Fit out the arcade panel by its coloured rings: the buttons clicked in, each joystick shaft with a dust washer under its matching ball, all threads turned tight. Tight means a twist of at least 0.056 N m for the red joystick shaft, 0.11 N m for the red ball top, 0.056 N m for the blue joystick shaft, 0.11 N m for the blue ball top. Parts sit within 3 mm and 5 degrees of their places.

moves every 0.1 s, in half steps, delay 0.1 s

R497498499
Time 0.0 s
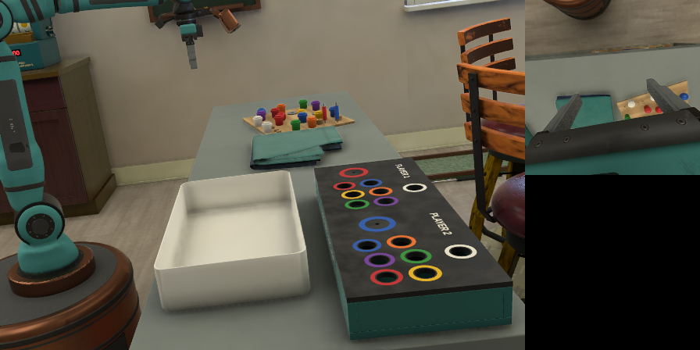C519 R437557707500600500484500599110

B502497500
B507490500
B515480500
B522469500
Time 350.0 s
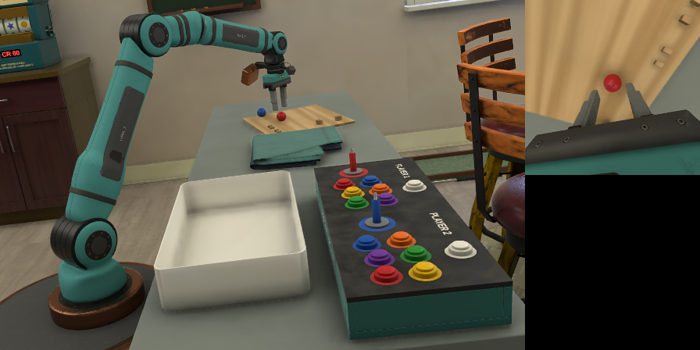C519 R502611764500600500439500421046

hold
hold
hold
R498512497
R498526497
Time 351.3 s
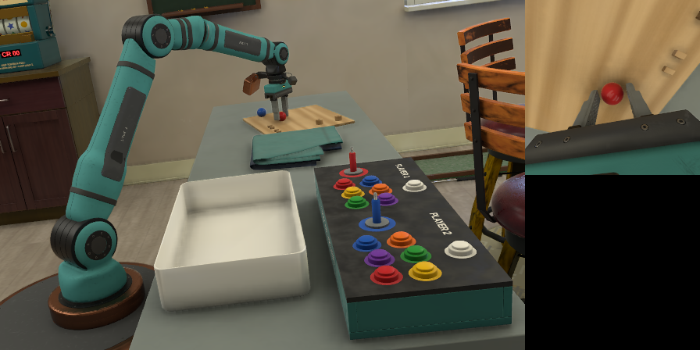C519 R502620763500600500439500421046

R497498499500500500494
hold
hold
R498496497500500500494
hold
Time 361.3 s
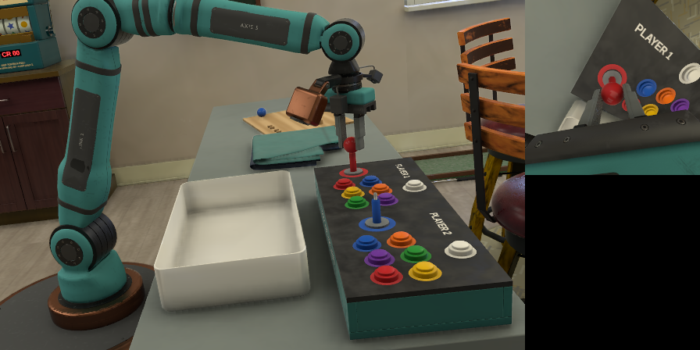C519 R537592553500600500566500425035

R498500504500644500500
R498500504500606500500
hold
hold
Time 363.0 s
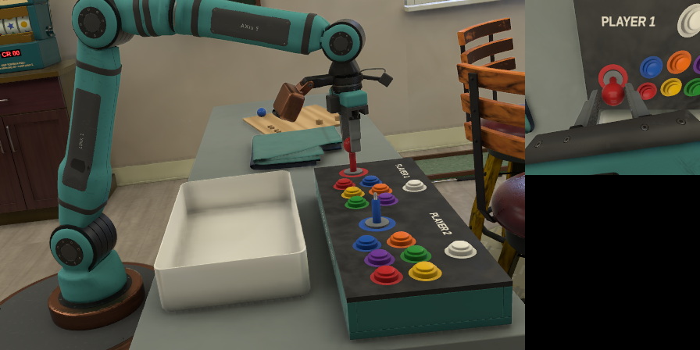C519 R537593553500600500531500405043

R498498501500346500500
R498496501500346500500
R498496501500346500500
R498496501499346498500
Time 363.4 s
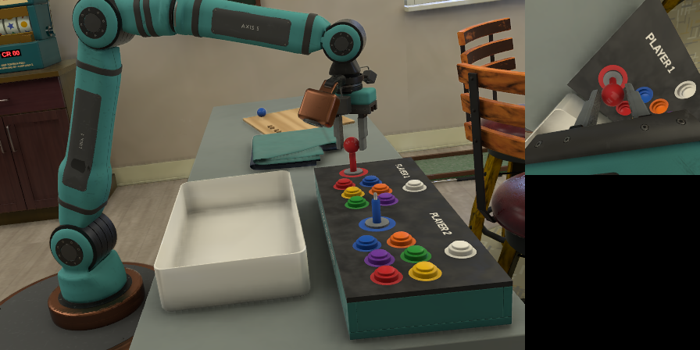C519 R537593553499600501591501459043

R497498502499346498500
R497498502499346498500
R497498502500346500500
R498496501500346500500
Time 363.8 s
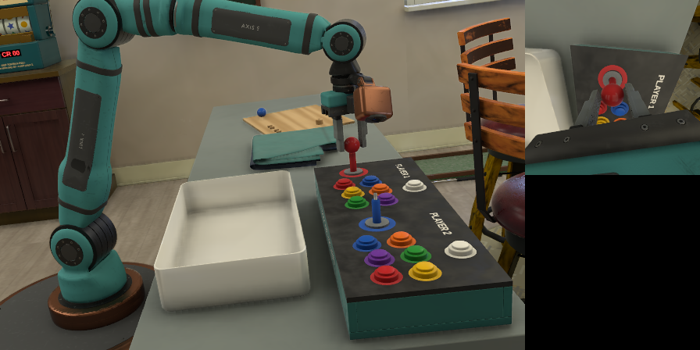C519 R537593553499600500592501540043

R498496501502346499500
R498496501502346499500
R498496501502346499500
R498498501500346500500
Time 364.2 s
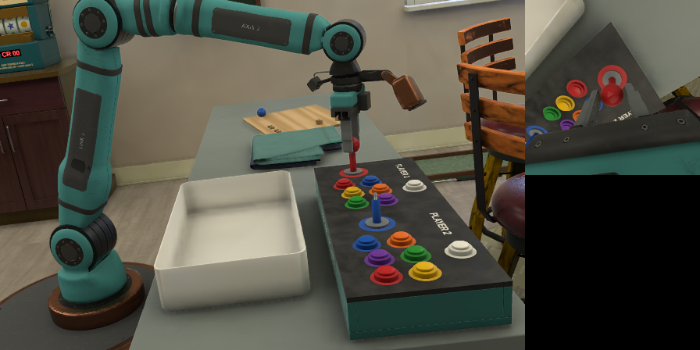C519 R537593553499600500532500595043

R498498501500346500500
R498498501500346500500
R497496502502346499500
R497496502503346501500
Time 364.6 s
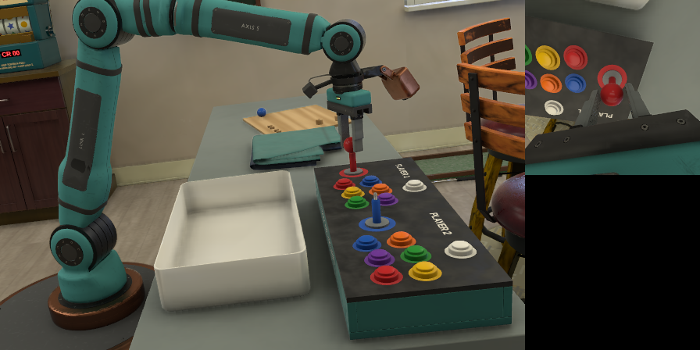C519 R537593553500600499451500587043

R498496501501352502500
R498498501500392500500
R498498501500436500500
hold
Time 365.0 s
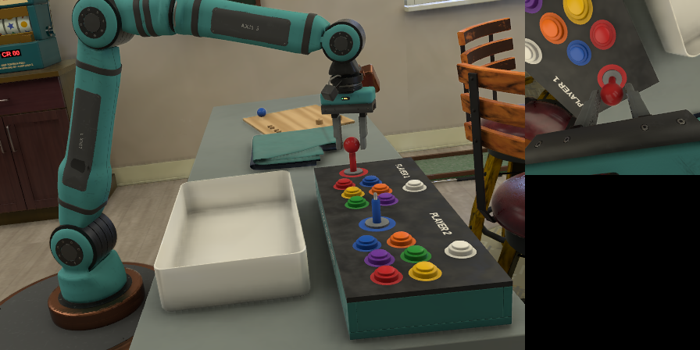C519 R537593553500600500404500527043

R498496501500492500494
hold
hold
R498496501500502500494
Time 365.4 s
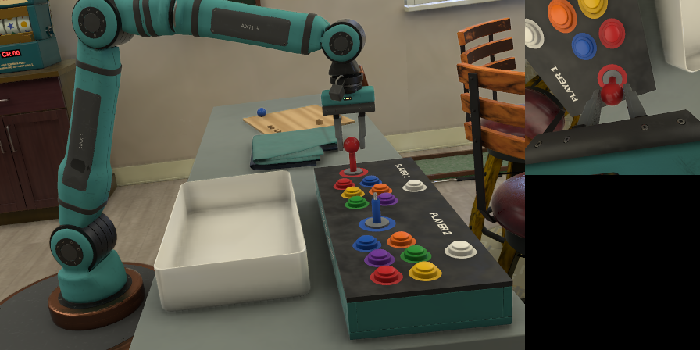C519 R537593553500600500401500516037

hold
hold
R497498502500508500500
R497498502500546500494
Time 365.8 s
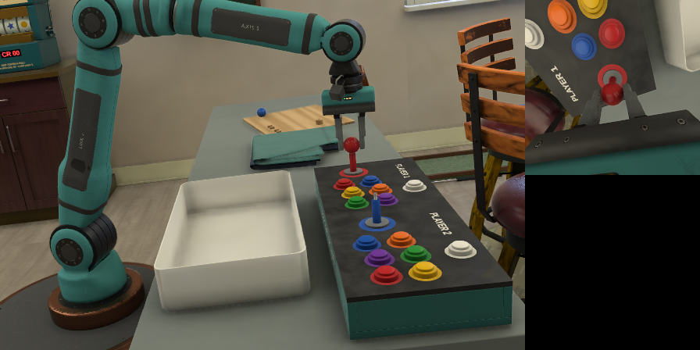C519 R537593553500600500401500516035

R497496502500592500500
R497496502500628500500
R497496502500646500500
R497496502500652500500
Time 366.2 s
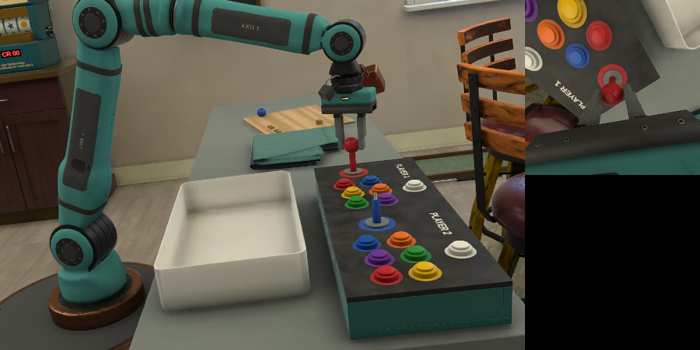C519 R537593553500600500414500550035

R497496502500656500500
R497496502500656500500
R497496502500656500500
R497496502500656500500
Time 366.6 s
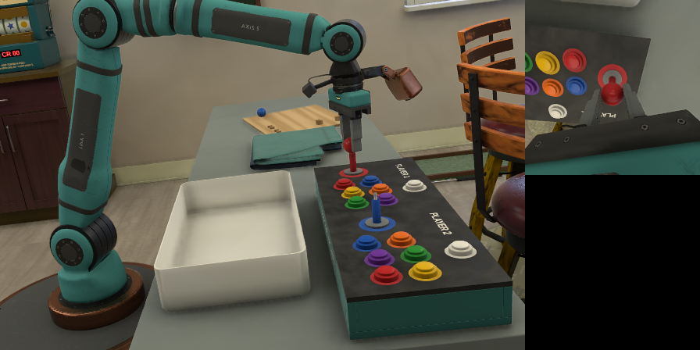C519 R538593553500600500479500598035

R495496503498656501500
R495496503498656501500
R495496503498654501500
R495496503500654500500
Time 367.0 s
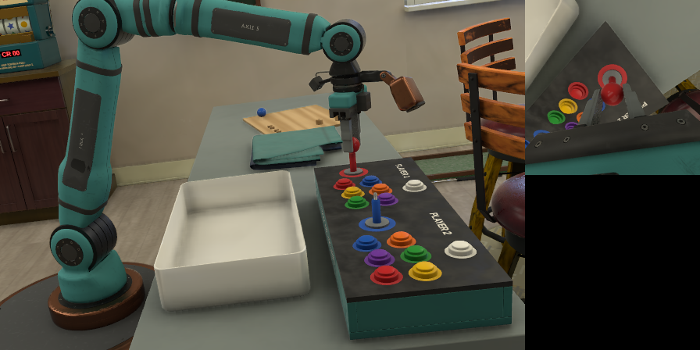C519 R538593553500600500558500581035

R495496503500654500500
R496496505500656500500
R498496504500656500500
R498496504500656500500
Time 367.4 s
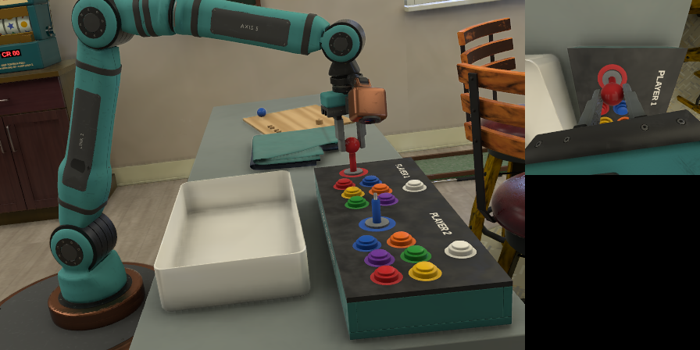C519 R537593553500600500599500512035

R498496504500656500500
R498496504500656500500
R498496504500656500500
R498496504500654500500
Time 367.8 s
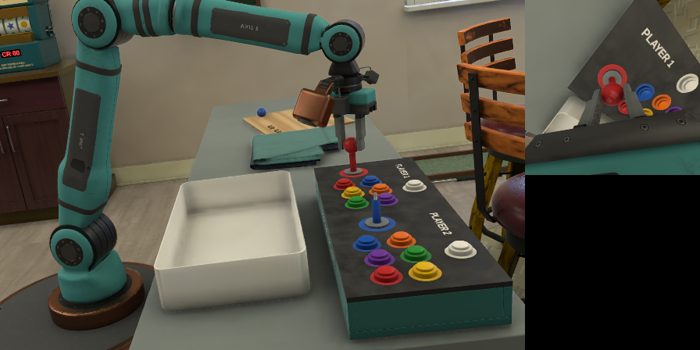C519 R537593553500600500575500434035

R498496504500648500500
R498496504500608500500
R499496503500564500500
hold
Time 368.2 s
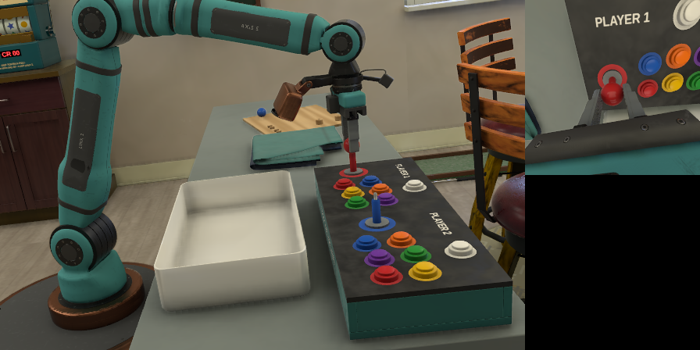C519 R537593553500600500506500400035

hold
hold
hold
R499496503500500500510
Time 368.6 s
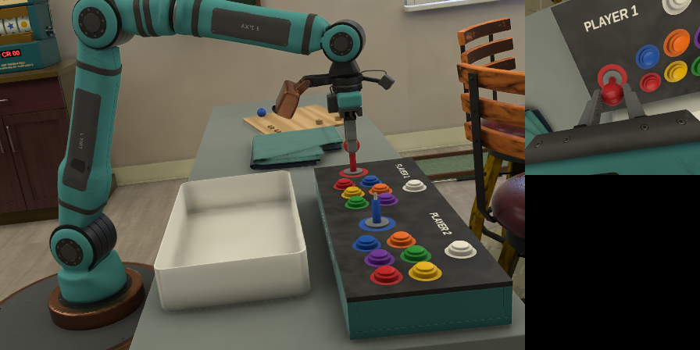C519 R537593553500600500495500400035

R499496503500500500507
hold
hold
R497496502500492500500
R497496502500454500500
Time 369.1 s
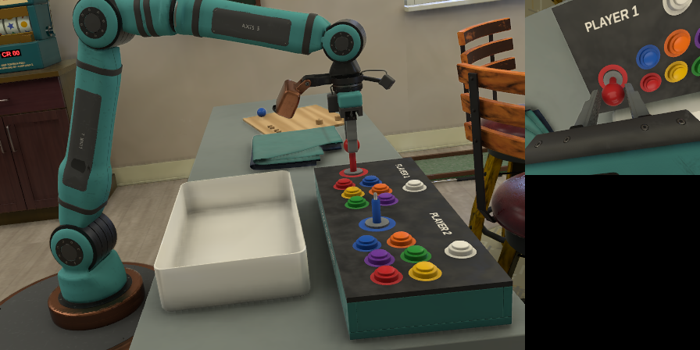C519 R537593553499600500495500400042

R497496502500408500500
R498498501500372500500
R498498501500354500500
R498498501500348500500
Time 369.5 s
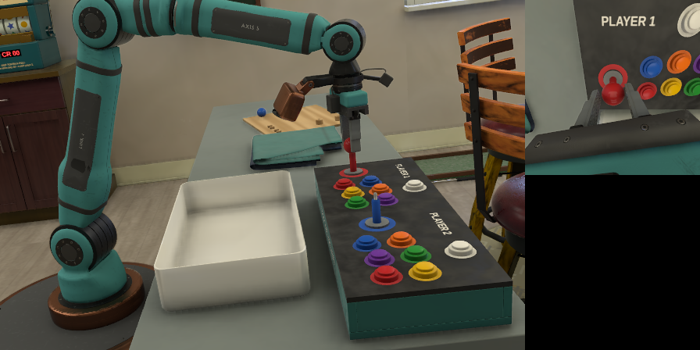C519 R537593553499600500531500405042

R498496501500346500500
R498496501500344500500
R498496501500346500500
R498496501500346500500
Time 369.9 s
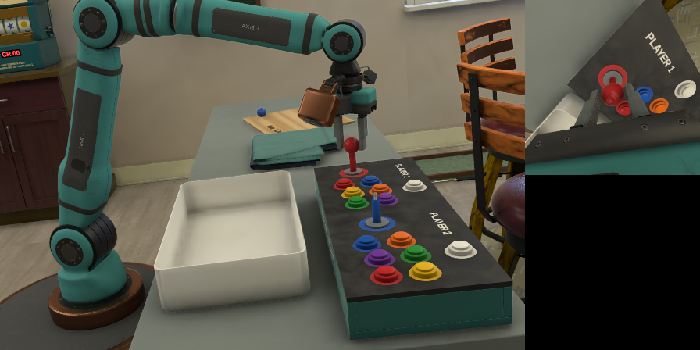C519 R537593553499600500591501458042

R497498502502346499500
R497498502502346499500
R497498502502346499500
R498496501501346497500
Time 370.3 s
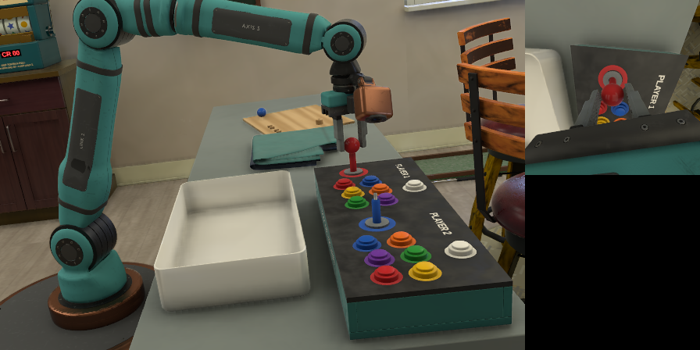C519 R537593553499600500592501540042

R498496501501346497500
R498496501499346498500
R498496501500346500500
R498496501500346500500
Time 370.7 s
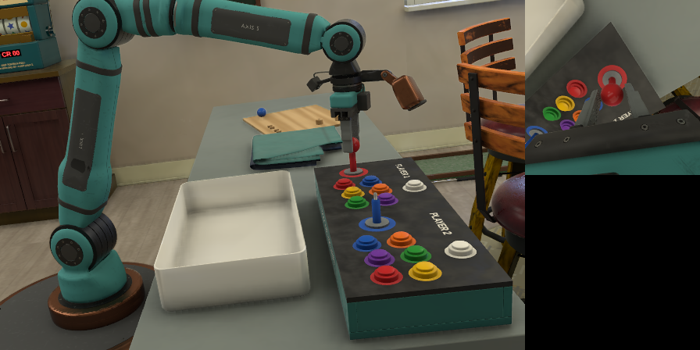C519 R537593553500600500532500595042

R498498501500346500500
R498498501502346499500
R497498502501344502500
R498496501501344502500
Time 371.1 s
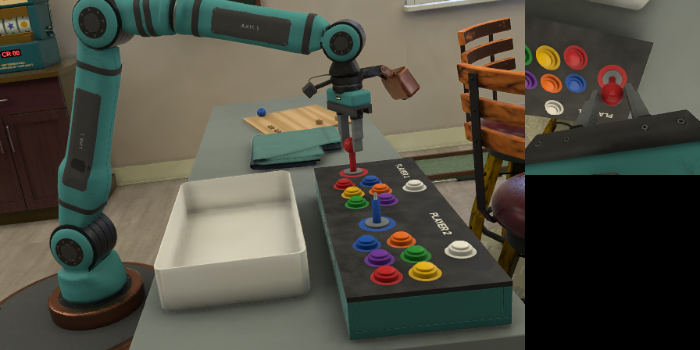C519 R537593553500600499451500587042

R498496501501352502500
R498496501500392500500
hold
R497498502500476500500
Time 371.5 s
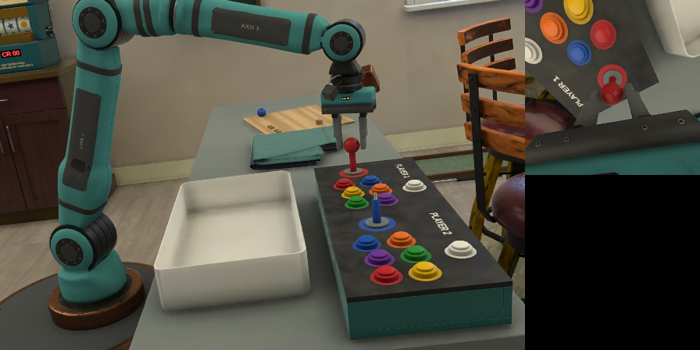C519 R537593553500600500404500527042

R498498501500494500494
hold
R498496501500500500494
hold
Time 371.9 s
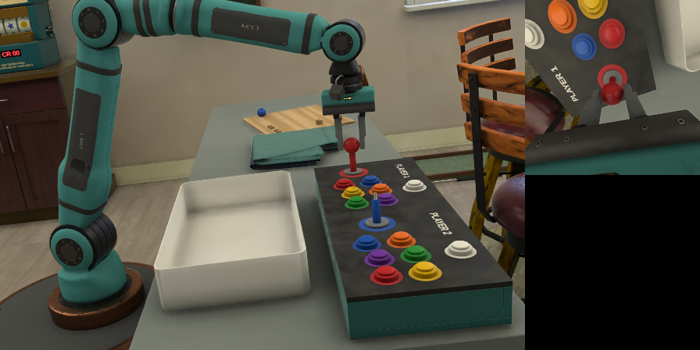C519 R537593553500600500401500516036

R497496502500508500494
R497496502500546500500
R497496502500592500500
R497496502500630500500
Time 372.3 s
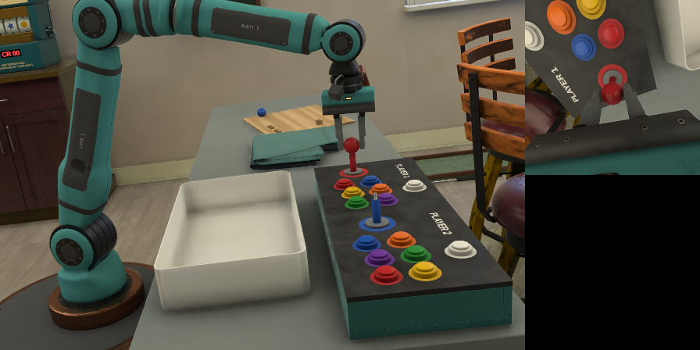C519 R537593553500600500402500521035

R497496502500648500500
R497496502500652500500
R497496502500654500500
R497496502500654500500
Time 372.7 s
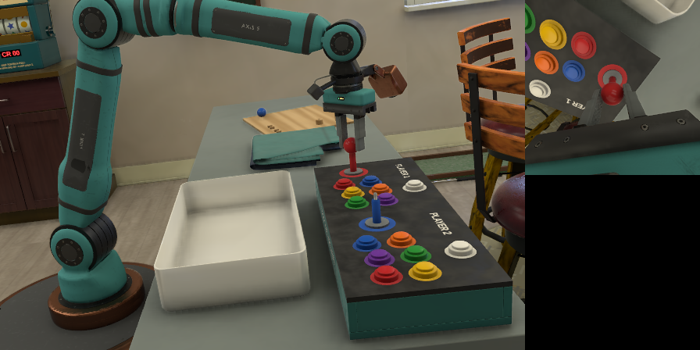C519 R538593553500600500441500581035

R497496502500656500500
R497496502500656500500
R495496503500656500500
R495496503500656500500
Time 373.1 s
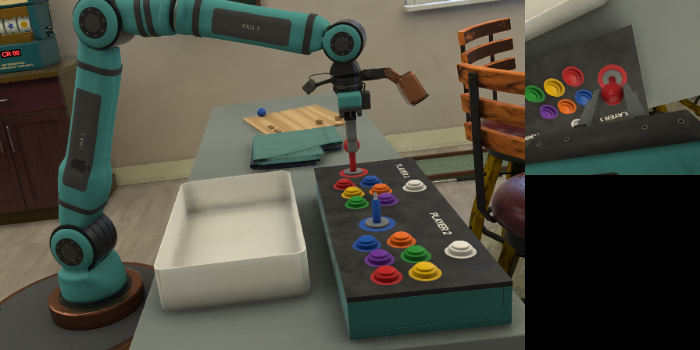C519 R538593553500600500520500598035

R495496503500656500500
R495496503500656500500
R496496505498656501500
R496496505498656501500
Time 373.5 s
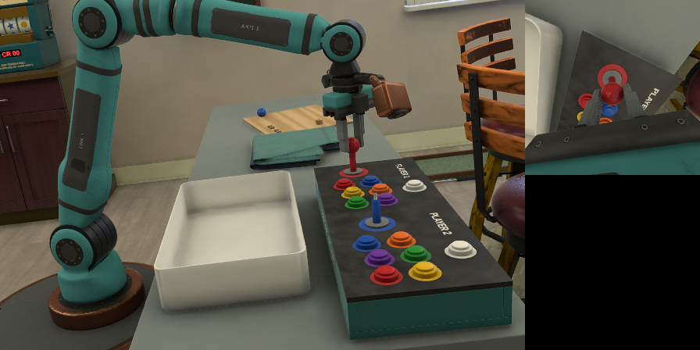C519 R538593553500600500586500551035

R496496505500656500500
R498496504500656500500
R498496504500654500500
R498496504500654500500
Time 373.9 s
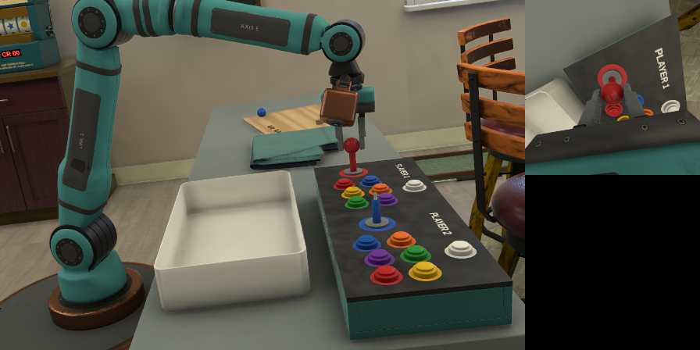C519 R537593553500600500598500480035

R498496504500654500500
R498496504500656500500
R498496504500648500500
R499496503500610500500
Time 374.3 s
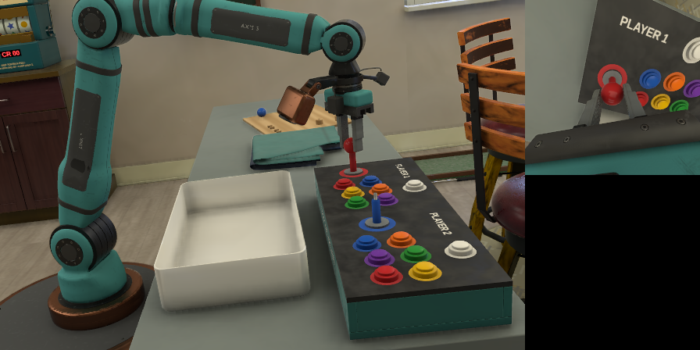C519 R537593553500600500542500409035

R499496503500564500500
hold
hold
hold
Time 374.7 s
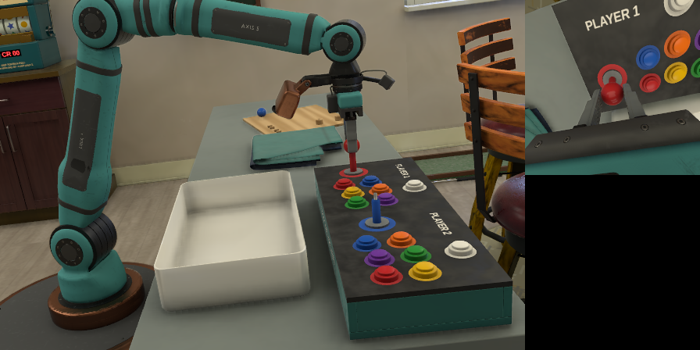C519 R537593553499600500497500400035

hold
R499496503499500498510
R499496503499500498507
hold
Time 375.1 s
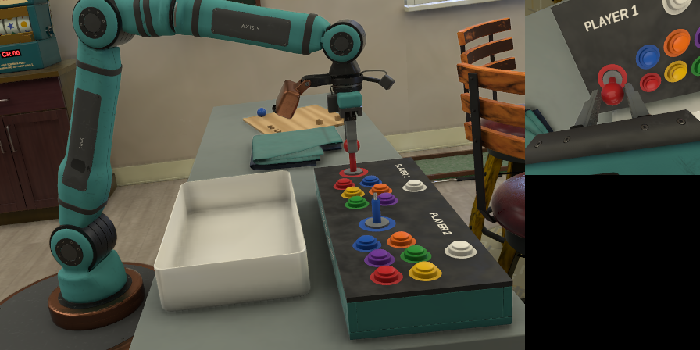C519 R537593553499600500495500400045

hold
R498496501500492500500
R497496502500454500500
R497496502500408500500
R497496502500372500500
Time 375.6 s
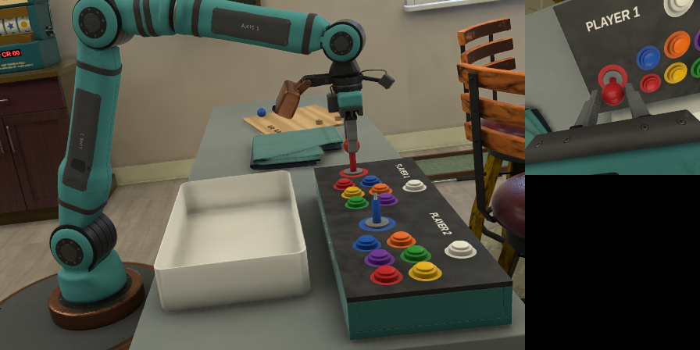C519 R537593553500600500500500400042

R498498501500354500500
R498498501500348500500
R498498501500346500500
R498496501500346500500
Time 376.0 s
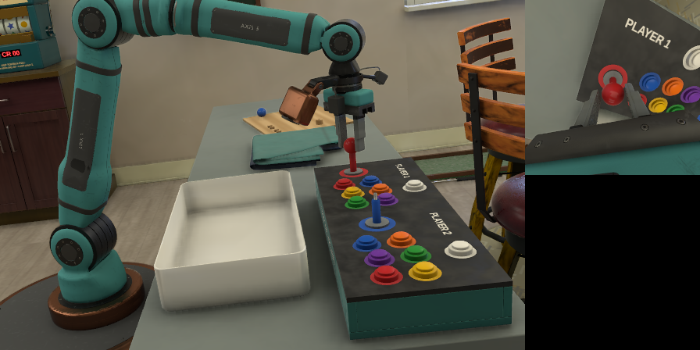C519 R537593553500600500566500425042

R498496501500346500500
R498496501500346500500
R498498501500346500500
R497498502500346500500
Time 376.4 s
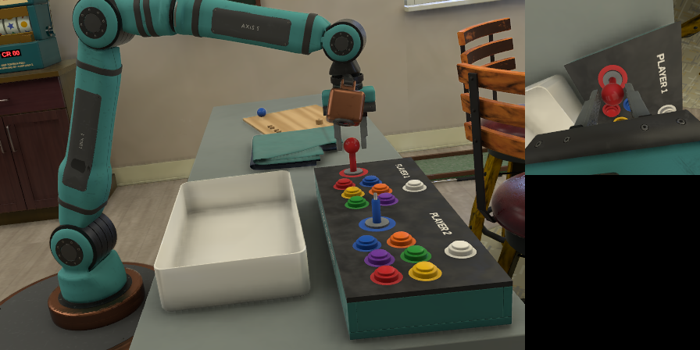C519 R537593553499600500600501499042

R497498502499346498500
R497496502501346497500
R498496501502346499500
R498496501502346499500
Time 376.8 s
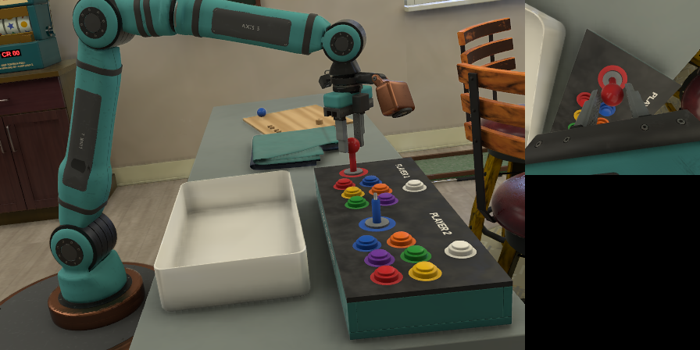C519 R537593553499600500575501566042

R498498501500344500500
R498496501500344500500
R498496501500346500500
R498496501500346500500
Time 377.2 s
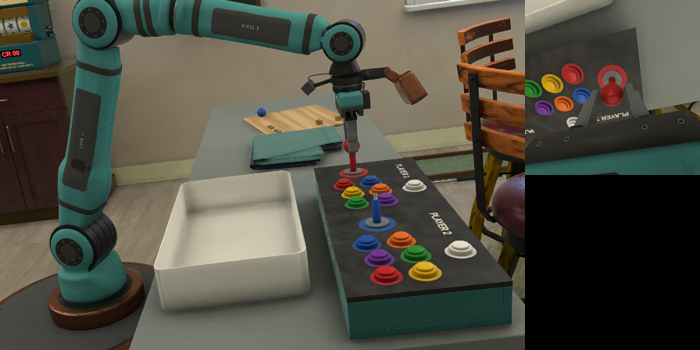C519 R537593553500600500491500600042

R498498501502346499500
R498498501503346501500
R498498501501354502500
R498496501501392502500
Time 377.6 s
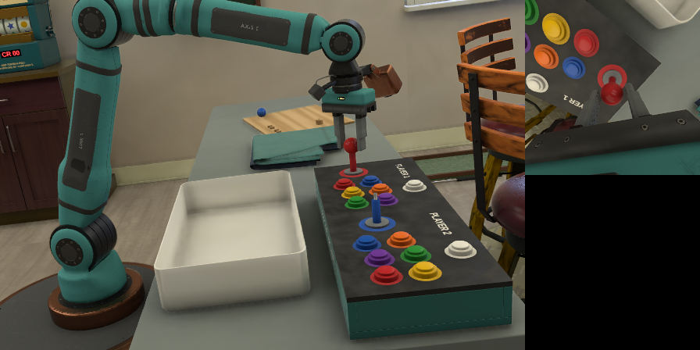C519 R537593553500600500420500560042

R497496502500438500500
hold
R498498501500494500494
R498498501
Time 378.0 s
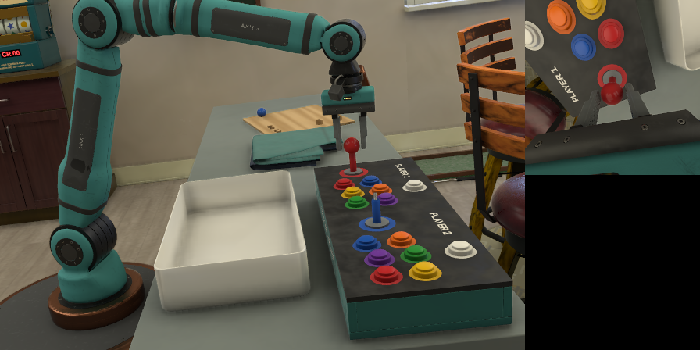C519 R537593553500600500401500517042

R498498501500500500494
hold
R497496502500508500494
R497496502500546500500
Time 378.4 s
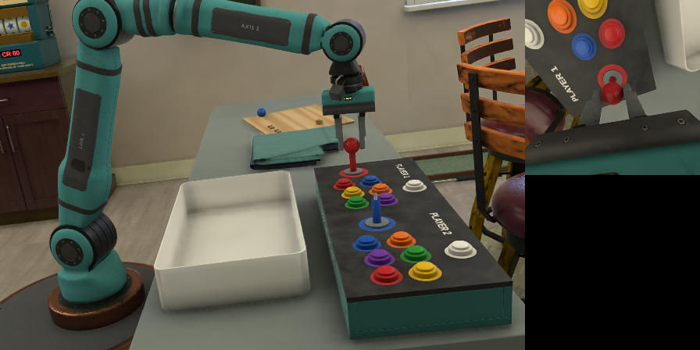C519 R537593553500600500401500516035

R497496502500592500500
R497496502500628500500
R497496502500646500500
R497496502500652500500
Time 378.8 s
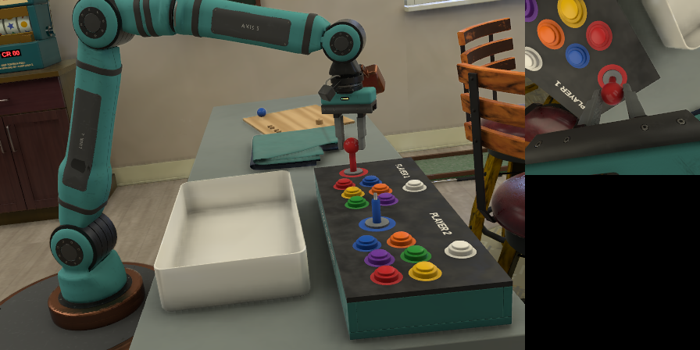C519 R537593553500600500409500542035

R497496502500656500500
R497496502500656500500
R497496502500656500500
R497496502498656501500
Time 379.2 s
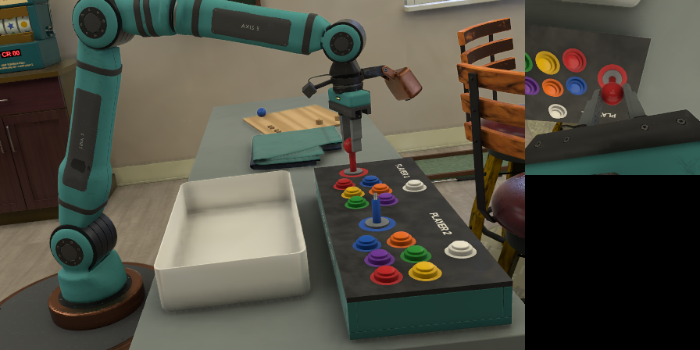C519 R538593553500600500478500598035

R497496502498656501500
R495496503498656501500
R495496503500656500500
R495496503500656500500
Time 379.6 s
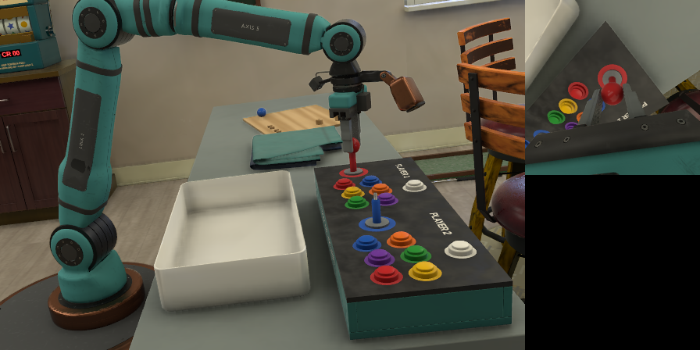C519 R538593553500600500558500581035

R496496505500654500500
R498496504498654501500
R498496504501654502500
R498496504501656502500
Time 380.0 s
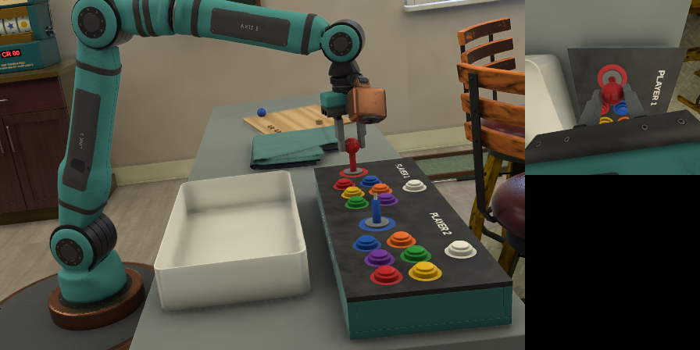C519 R537593553500600500599500512035

R498496504500656500500
R498496504500656500500
R498496504500656500500
R498496504500656500500
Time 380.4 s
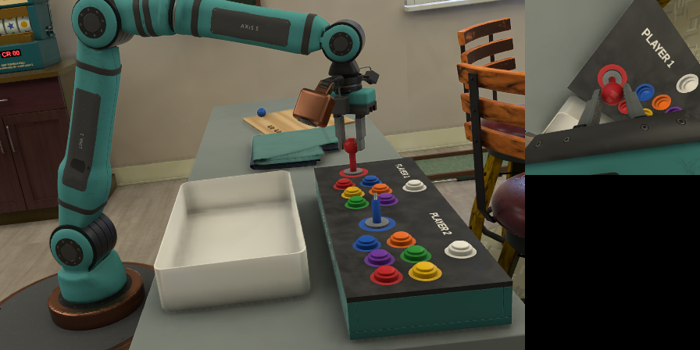C519 R537593553500600499582500442035

R498496504500648500500
R497496502502610499500
R497496502502568499504
hold
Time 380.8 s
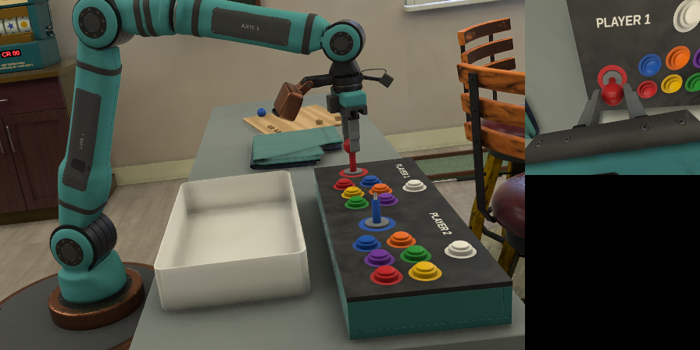C519 R537593553500600499515499401036

R498496504501512502504
hold
hold
hold
